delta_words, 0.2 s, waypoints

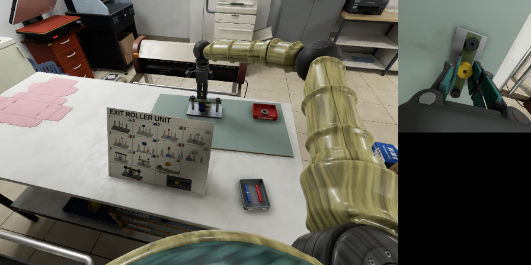R 17 589 864, 0 100 0, 14 0 99, 27. Base. Head -24 46. Camera 722, 0 72 70, 100 0 0

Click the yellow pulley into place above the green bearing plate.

R down 10 near 1 tipaway 0 close 27 B500500500 E504499
